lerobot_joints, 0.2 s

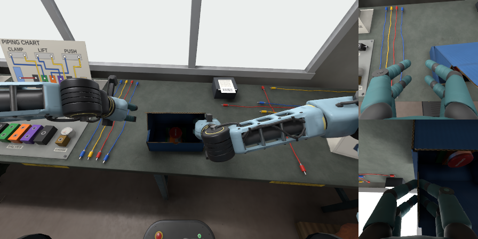R joints 94 37 -114 132 28 -83 17, 472 -94 133, 76 0 -64, -1 100 -2, 0, tips 19 -6 130, 19 6 130, -19 6 131, -19 -6 130. L joints 125 59 -125 135 -115 66 -16, 470 191 196, 57 -1 -82, -10 -99 -5, 27, tips 19 21 131, 19 -22 131, -19 -22 131, -19 22 131. Torso joints 662. Base. Head 0 51. Camera 129 0 577, 63 0 -77, 0 -100 0
{"right_j1.pos": 94.2, "right_j2.pos": 37.4, "right_j3.pos": -114.2, "right_j4.pos": 132.2, "right_j5.pos": 27.6, "right_j6.pos": -83.0, "right_j7.pos": 16.7, "right_grip.pos": 0, "right_thumb_x.pos": 18.5, "right_thumb_y.pos": -6.0, "right_thumb_z.pos": 129.9, "right_index_x.pos": 18.6, "right_index_y.pos": 6.0, "right_index_z.pos": 130.4, "right_middle_x.pos": -18.6, "right_middle_y.pos": 6.4, "right_middle_z.pos": 130.5, "right_ring_x.pos": -18.6, "right_ring_y.pos": -5.7, "right_ring_z.pos": 130.4, "left_j1.pos": 125.2, "left_j2.pos": 59.3, "left_j3.pos": -124.7, "left_j4.pos": 134.8, "left_j5.pos": -115.1, "left_j6.pos": 65.5, "left_j7.pos": -15.9, "left_grip.pos": 24, "left_thumb_x.pos": 18.5, "left_thumb_y.pos": 21.3, "left_thumb_z.pos": 131.2, "left_index_x.pos": 18.6, "left_index_y.pos": -22.0, "left_index_z.pos": 131.0, "left_middle_x.pos": -18.6, "left_middle_y.pos": -21.9, "left_middle_z.pos": 130.9, "left_ring_x.pos": -18.6, "left_ring_y.pos": 21.7, "left_ring_z.pos": 130.9, "t1.pos": 662.2, "forward.pos": 0.0, "left.pos": 0.0, "turn_left.pos": 0.0, "pan.pos": -0.1, "tilt.pos": 50.6}

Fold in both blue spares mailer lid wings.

{"right_j1.pos": 90.1, "right_j2.pos": 34.2, "right_j3.pos": -121.4, "right_j4.pos": 133.0, "right_j5.pos": 10.5, "right_j6.pos": -89.3, "right_j7.pos": 25.2, "right_grip.pos": 0, "right_thumb_x.pos": 18.6, "right_thumb_y.pos": 19.1, "right_thumb_z.pos": 113.9, "right_index_x.pos": 18.6, "right_index_y.pos": -32.2, "right_index_z.pos": 98.2, "right_middle_x.pos": -18.6, "right_middle_y.pos": -32.5, "right_middle_z.pos": 96.6, "right_ring_x.pos": -18.6, "right_ring_y.pos": 31.6, "right_ring_z.pos": 99.3, "left_j1.pos": 123.5, "left_j2.pos": 64.0, "left_j3.pos": -121.9, "left_j4.pos": 127.3, "left_j5.pos": -101.2, "left_j6.pos": 59.5, "left_j7.pos": -36.8, "left_grip.pos": 24, "left_thumb_x.pos": 18.5, "left_thumb_y.pos": 21.3, "left_thumb_z.pos": 131.2, "left_index_x.pos": 18.6, "left_index_y.pos": -21.7, "left_index_z.pos": 130.9, "left_middle_x.pos": -18.6, "left_middle_y.pos": -22.5, "left_middle_z.pos": 131.2, "left_ring_x.pos": -18.6, "left_ring_y.pos": 21.7, "left_ring_z.pos": 130.8, "t1.pos": 661.9, "forward.pos": -0.1, "left.pos": 0.1, "turn_left.pos": 0.0, "pan.pos": -0.2, "tilt.pos": 50.6}
